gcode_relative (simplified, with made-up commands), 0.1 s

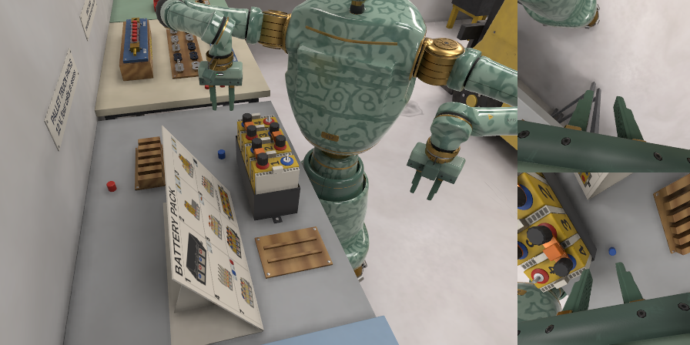R 384 -263 220, 1 0 -100, 42 -91 0, 36. L 364 300 118, 0 0 -100, 17 99 0, 32. Base. Camera 1128 207 772, -66 -32 -68, -44 90 1

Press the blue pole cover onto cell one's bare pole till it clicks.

T1 G91 G1 X-4.0 Y-6.5 Z-22.5 A-0.2 B0.0 C5.5 S36.2
